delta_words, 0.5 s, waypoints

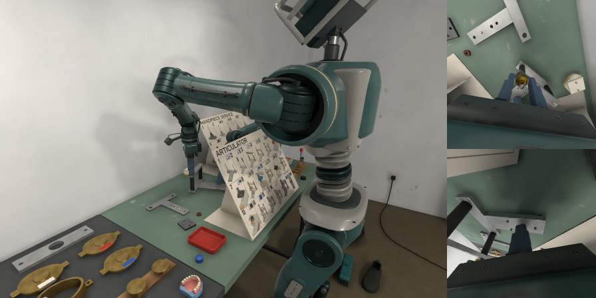R -25 478 973, -34 84 -42, 94 31 -14, 0. L -136 402 932, 0 100 -1, -25 1 97, 30. Base. Camera 510, 0 32 95, 100 1 0

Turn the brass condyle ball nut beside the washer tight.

R down 8 tipright 1 L left 1 ccw 48 B500500500
